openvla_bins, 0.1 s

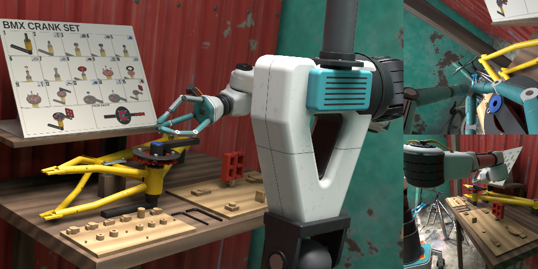R -101 -23 1516, -70 25 -67, -2 93 38, 6, tips 0 -8 199, 9 5 199, -9 5 199. Base. Camera 531, 11 -97 -22

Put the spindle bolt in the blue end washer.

127 131 129 128 128 128 0 128 128 128 128 128 128 128 128 128 128 128 128
